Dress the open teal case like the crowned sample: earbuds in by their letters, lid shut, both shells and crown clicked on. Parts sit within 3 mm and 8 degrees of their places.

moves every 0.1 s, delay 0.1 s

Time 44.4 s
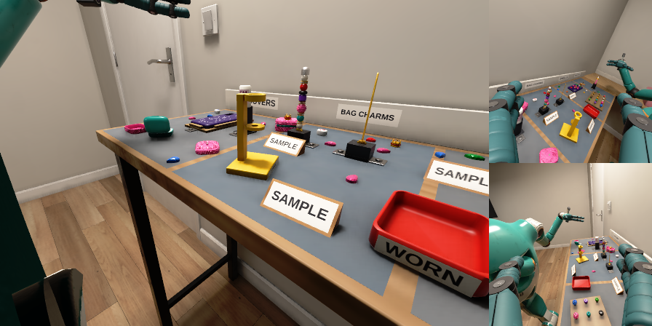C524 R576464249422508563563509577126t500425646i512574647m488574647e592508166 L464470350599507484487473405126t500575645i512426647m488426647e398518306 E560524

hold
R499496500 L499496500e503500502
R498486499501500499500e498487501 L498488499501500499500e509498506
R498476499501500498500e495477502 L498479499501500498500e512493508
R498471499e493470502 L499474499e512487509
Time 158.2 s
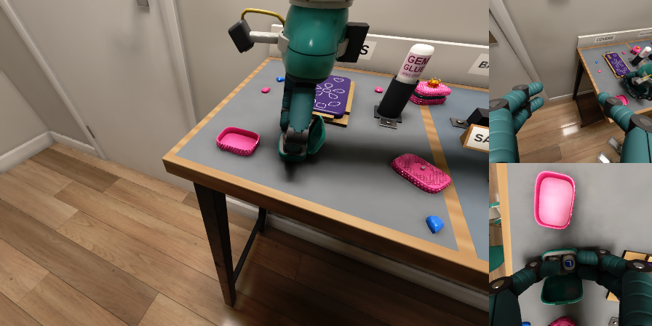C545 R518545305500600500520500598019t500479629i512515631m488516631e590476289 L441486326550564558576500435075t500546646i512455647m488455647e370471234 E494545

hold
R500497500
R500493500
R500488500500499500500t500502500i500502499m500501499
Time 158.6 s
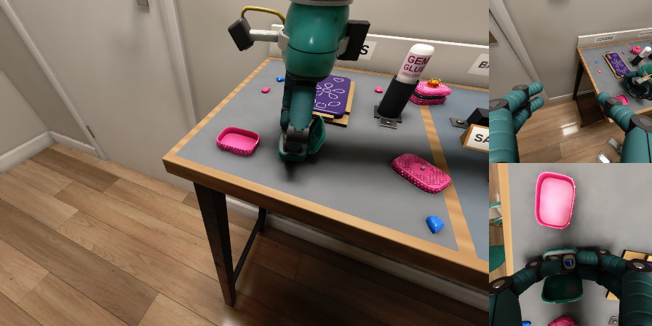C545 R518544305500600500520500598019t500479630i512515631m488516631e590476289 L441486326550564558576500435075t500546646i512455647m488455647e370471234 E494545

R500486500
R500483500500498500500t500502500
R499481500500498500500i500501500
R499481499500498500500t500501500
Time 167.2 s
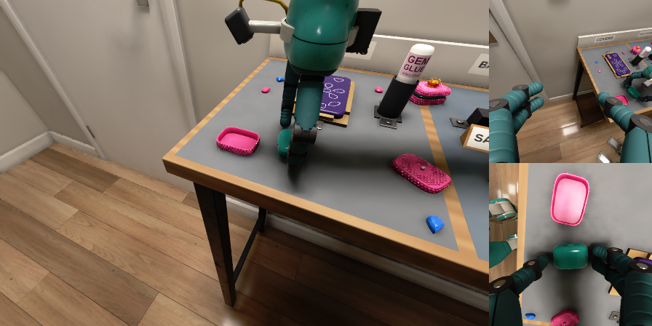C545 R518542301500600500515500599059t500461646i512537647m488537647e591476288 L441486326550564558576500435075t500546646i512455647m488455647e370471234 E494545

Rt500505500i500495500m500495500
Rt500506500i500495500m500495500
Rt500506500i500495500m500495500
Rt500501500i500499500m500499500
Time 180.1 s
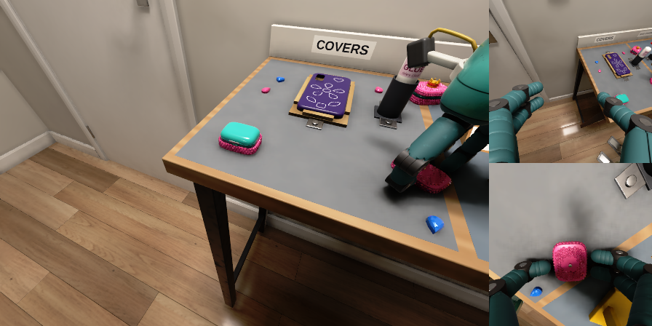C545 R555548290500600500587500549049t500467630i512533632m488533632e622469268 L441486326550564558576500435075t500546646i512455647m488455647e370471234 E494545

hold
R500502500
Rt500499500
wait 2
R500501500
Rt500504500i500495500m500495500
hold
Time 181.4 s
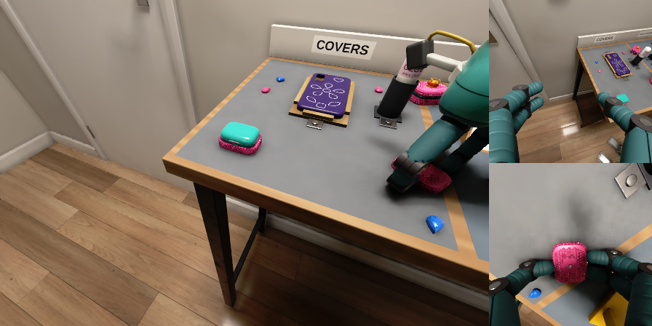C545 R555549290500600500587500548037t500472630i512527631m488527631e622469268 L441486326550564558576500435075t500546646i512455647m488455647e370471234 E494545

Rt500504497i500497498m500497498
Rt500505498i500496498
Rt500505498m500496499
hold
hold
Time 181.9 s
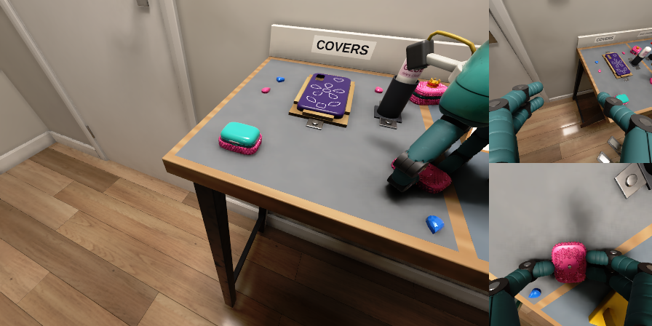C545 R555549290500600500587500548037t500472629i512526630m488526630e622469268 L441486326550564558576500435075t500546646i512455647m488455647e370471234 E494545

R500492500501498501500t500505499i500496499
R499483500503496503500
R498477502508493506500
R496474505512489509500
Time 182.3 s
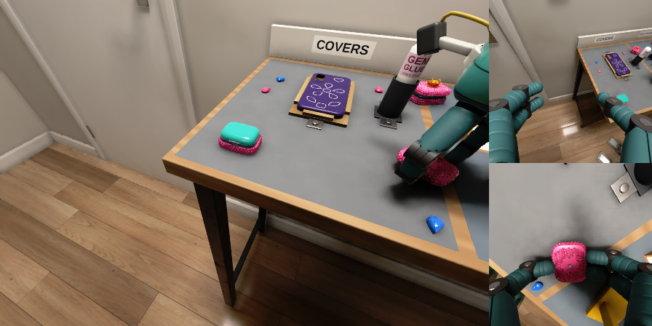C545 R554544290497600504585501552036t500472630i512526630m488526630e624467266 L441486326550564558576500435075t500546646i512455647m488455647e370471234 E494545

R488472511515484511500
R478470517516481512500
R466474521514479510500
R457480522512478507500
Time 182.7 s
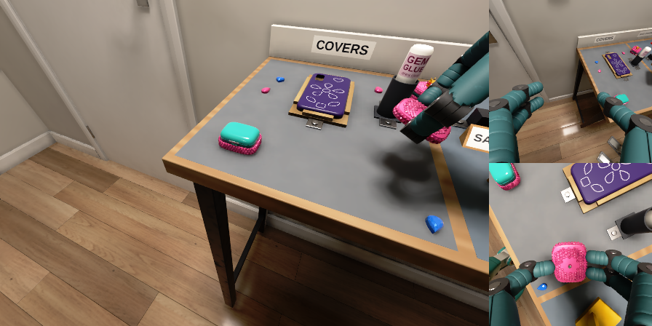C545 R547532296478595522570500571036t500472630i512526630m488526630e629460260 L441486326550564558576500435075t500546646i512455647m488455647e370471234 E494545

R450488517506477501500e472507534
R447494509501477495500e458507545
R449500501494485489500e444506549
R455504496488495485500e435504547
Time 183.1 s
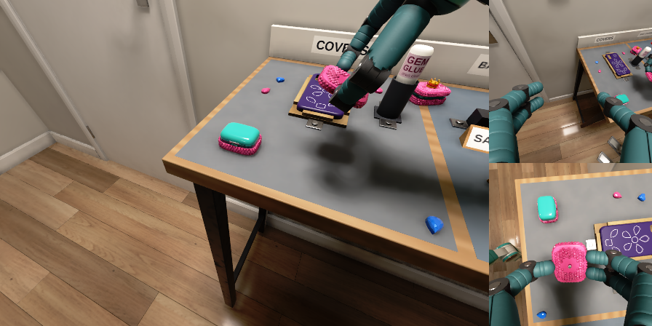C545 R526528302472594518543495590036t500472630i512526630m488526630e617463273 L441486326550565558576500435075t500546646i512455647m488455647e370471234 E494545

R464503497489499484500
R473508497490500485500
R482508500493500488500
R490508501496500491500
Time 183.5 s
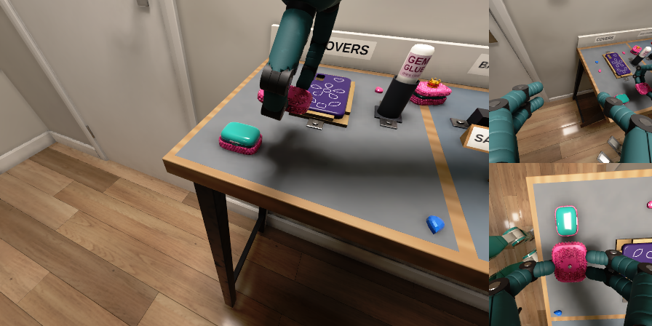C545 R512530301494600502540500591036t500472630i512526630m488526630e591464289 L441486326550564558576500435075t500546646i512455647m488455647e370471234 E494545

R496506500498500495500
R499502500
hold
hold
R496502502
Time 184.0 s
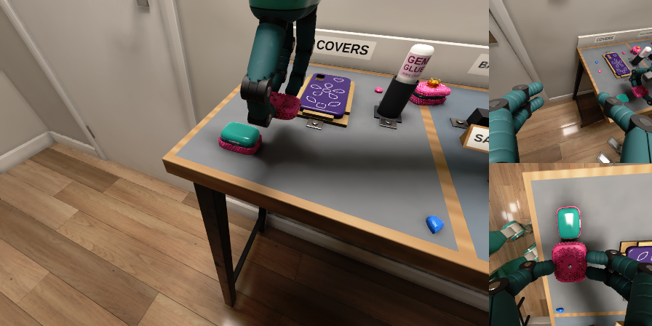C545 R511532301500600500540500591036t500472630i512526630m488526630e583465292 L441486326550564558576500435075t500546646i512455647m488455647e370471234 E494545

R491503504
R486505506
R483506507
R483508507
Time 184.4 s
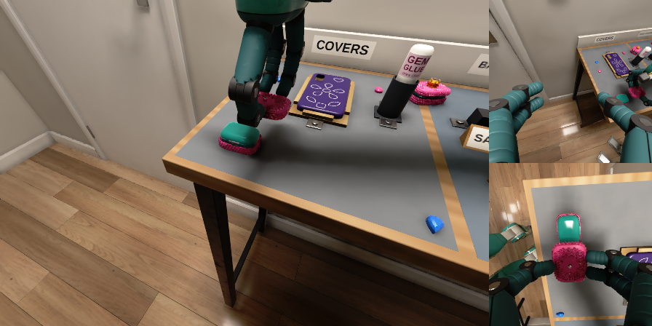C545 R507533303500600500540500591036t500472630i512526630m488526630e580466293 L440486326550564558576500435075t500546646i512455647m488455647e370471234 E494545

R484510507501500500500
R490513505
R497514502501499501500
R500512500
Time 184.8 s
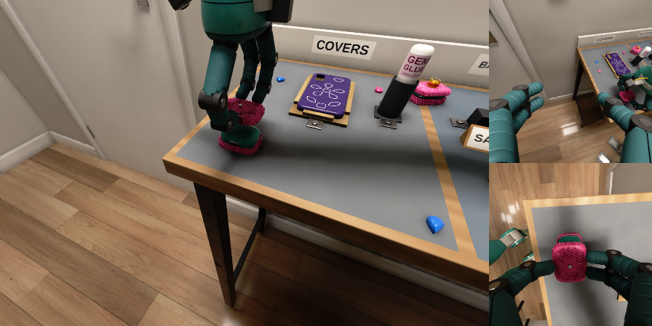C545 R501538305500600500540500592036t500472630i512526630m488526630e573468294 L440486326550564558576500435075t500546646i512455647m488455647e370471234 E494545

R500508500
R500504500
hold
hold
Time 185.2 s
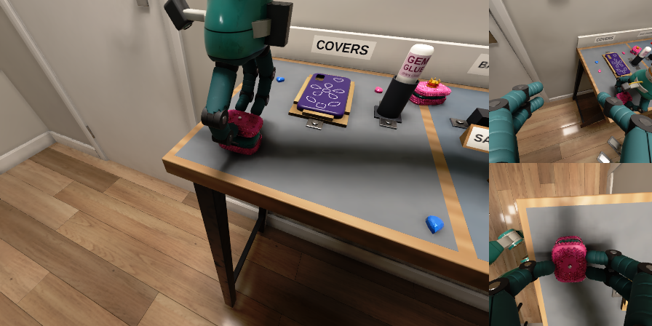C545 R501541305499600501540500592036t500472630i512526630m488526630e573471293 L440486326550564558576500435075t500546646i512455647m488455647e370471234 E494545

hold
R500502500
R500505500
R500506500
R500506500
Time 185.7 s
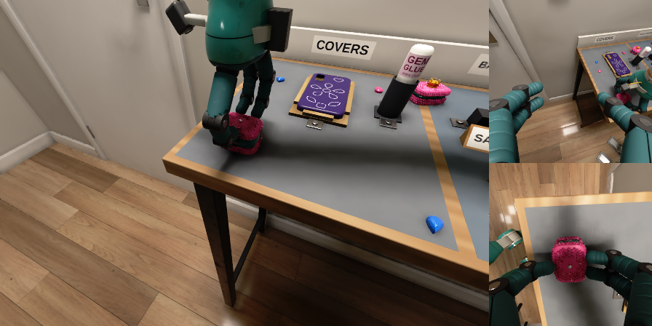C545 R501543305499600501540500592036t500472630i512526630m488526630e573471293 L440486326550564558576500435075t500546646i512455647m488455647e370471234 E494545

R500505500
R500505500
hold
hold
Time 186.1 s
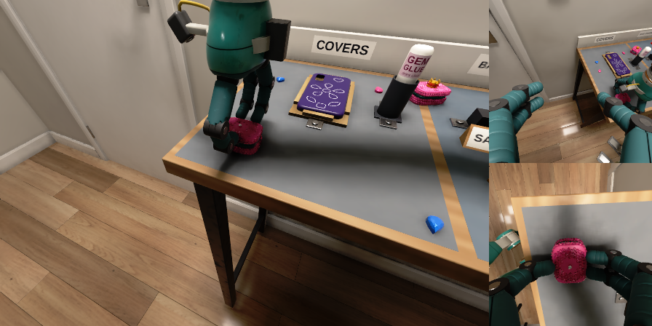C545 R501544305499600501540500592036t500472629i512526630m488526630e573472293 L441486326550564558576500435075t500546646i512455647m488455647e370471234 E494545

R500501500t500504499i500497499
R500500500t500502500i500499500m500499500
Rt500499500i500501500m500501500
Rt500498500i500502500m500502500
Rt500497500i500503500m500503500
Rt500496500i500504500m500504500
hold
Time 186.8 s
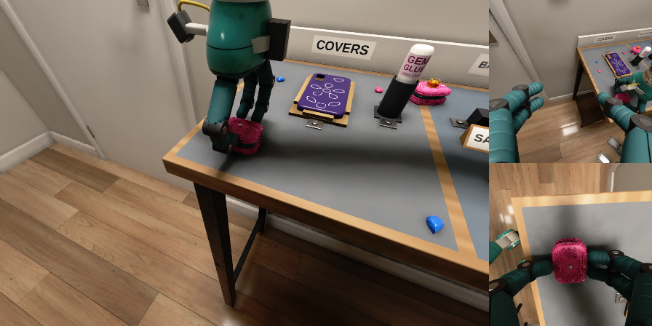C545 R501544305499600501540500592042t500470629i512529631m488529631e573472293 L441486326550564558576500435075t500546646i512455647m488455647e370471234 E494545

hold
R500490500500501500500t500507500i500495500m500495500
R500479500501503501500t500510500i500495500m500495500
R501472500505510504500t500506500i500495500m500495500
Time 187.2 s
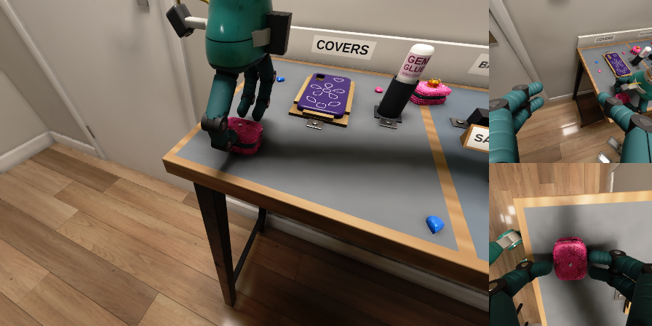C545 R501542305499600501541499591040t500471630i512529631m488529631e573471293 L441486326550564558576500435075t500546646i512455647m488455647e370471234 E494545

R503470500508517507500t500503500i500495500m500495500
R505465502510523510500i500495500m500495500
R508462504511526513500t500501500
R512461507512528515500t500498500i500499500m500499500
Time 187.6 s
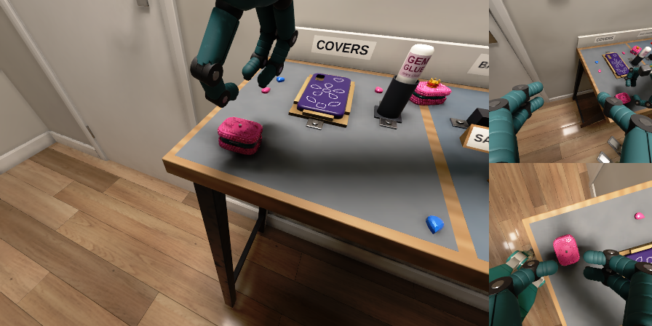C545 R502528306490598515564495577030t500476630i512523631m488523631e580465293 L441486326550564558576500435075t500546646i512455647m488455647e370471234 E494545

R517462510511529516500t500501499i500498499m500498499
R522465514511529516500t500499500i500499500m500499500
R527468517510529516500t500502499i500498499m500498499
R533473519510529517500t500501500i500499500m500500501
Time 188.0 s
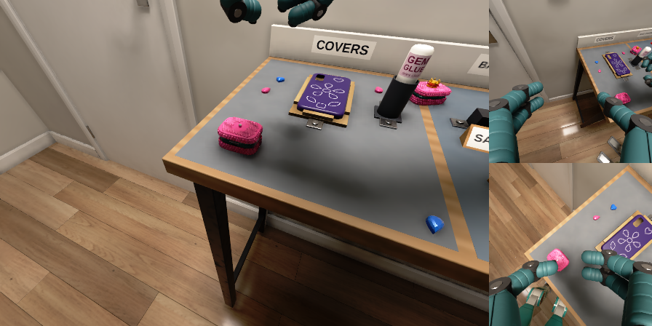C545 R510511312479590539591503542028t500476629i512521630m488521630e594459288 L441486326550564558576500435075t500546646i512455647m488455647e370471234 E494545

R538477521510529517500i500501500
R542481523510529517500
R546484525509529517500
R550488525509528517500
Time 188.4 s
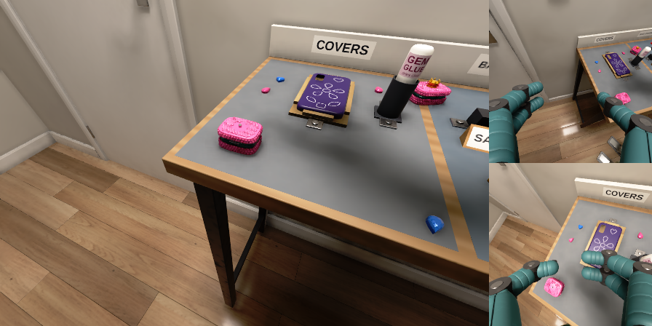C545 R526501322479577561597524503027t500477629i512521630m488521631e610459279 L441486326550564558576500435075t500546646i512455647m488455647e370471234 E494545

R552490524508528516500e531499471
R555492523507528516500e527496470
R555493521506526516500
R557495518505526515500
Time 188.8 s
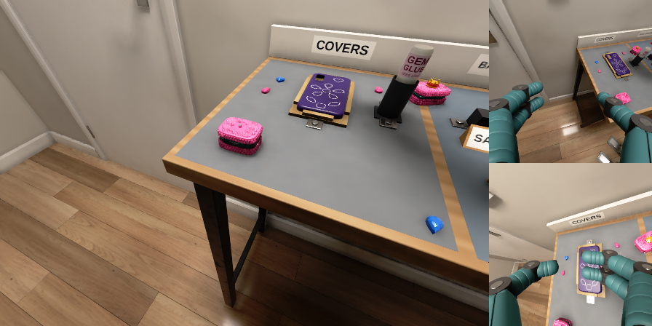C545 R549497332491565575582548469028t500477629i512522630m488521631e624458266 L440486326550564558576500435075t500546646i512455647m488455647e370471234 E494545

R558497514504525514500
R559497511504525515500
R559497508503526515500
R559499504501526516500e512484473
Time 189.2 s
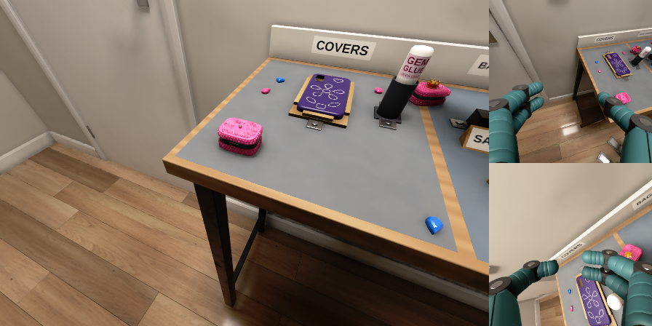C545 R575496338506560580553566446028t500477629i512522630m488521631e633456253 L441486326550564558576500435075t500546646i512455647m488455647e370471234 E494545

R560499501500526517500
R559500497499526518500
R558501494498527519500
R556503492497528519500
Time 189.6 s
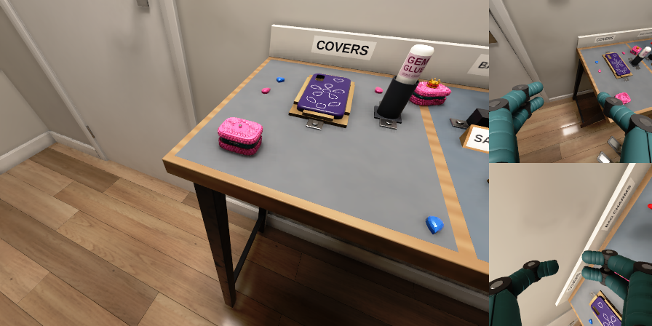C545 R601495338521564574510574433028t500477629i512522630m488521631e637449241 L441486326550564558576500435075t500546646i512455647m488455647e370471234 E494545

R553505490496528520500
R549508489495528520500
R545511489494527520500
R540518489493527520500
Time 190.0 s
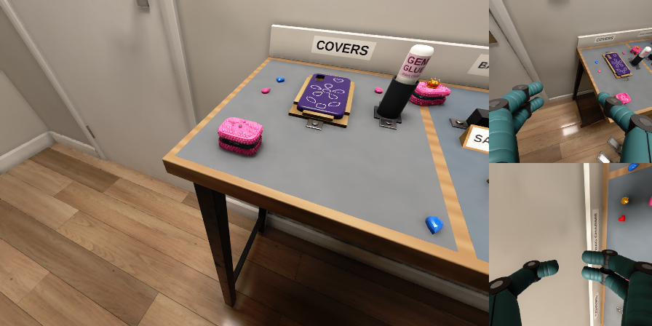C545 R623498333529576559461565435028t500477629i512522630m488521631e638444233 L440486326550564558576500435075t500546646i512455647m488455647e370471234 E494545

R534524489493528520500
R523533490493528520500
R514540491492527520500
R507543492491527519500
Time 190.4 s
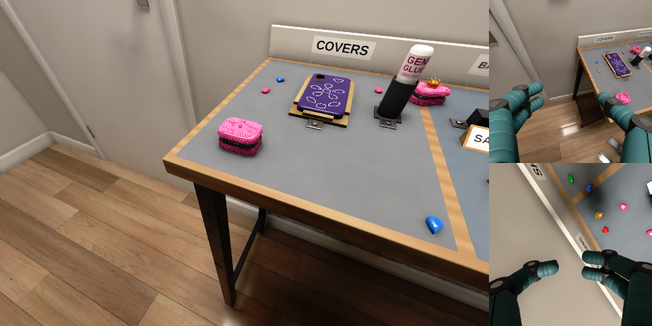C545 R636511328524589538421541455028t500477629i512522630m488521631e639445233 L441486326550564558576500435075t500546646i512455647m488455647e370471234 E494545

R504543493490528518500e498520517
R502542494489527516500e496521521
R501539496490525514500
R500536498490522511500
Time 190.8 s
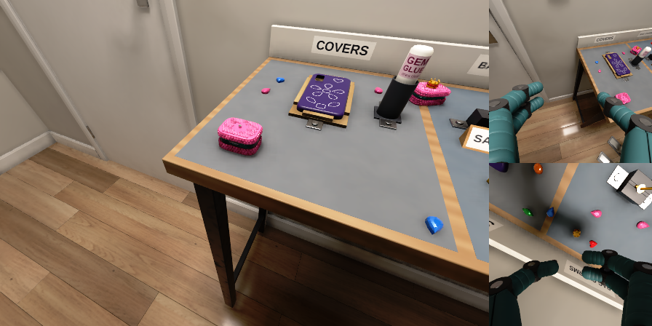C545 R637529324511598517402513488028t500477629i512522630m488521631e638454241 L440486326550564558576500435075t500546646i512455647m488455647e370471234 E494545

R501529499491519509500
R500524499492516507500
R500520499493513505500
R499511500496507503500
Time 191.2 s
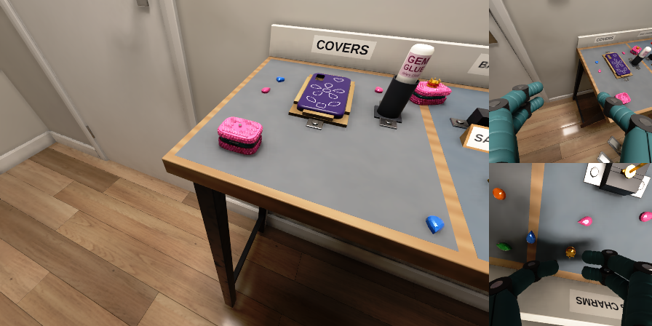C545 R637541323501600502401501515028t500477629i512522630m488521631e635463249 L441486326550564558576500435075t500546646i512455647m488455647e370471234 E494545

hold
hold
R501500500
R501502501500500499500
R502505502
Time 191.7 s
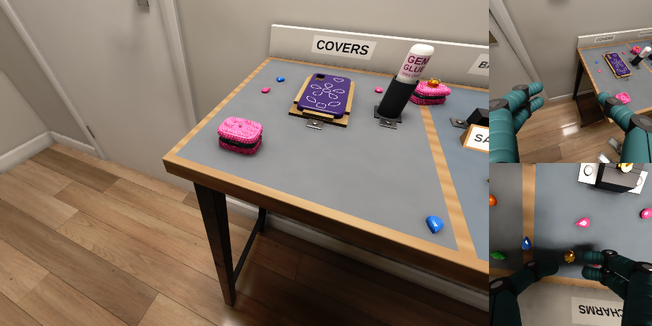C545 R637543323500600500402500519028t500477629i512522630m488521631e634466252 L441486326550564558576500435075t500546646i512455647m488455647e370471234 E494545

R501505502
R501505500
R501505500
R500506500
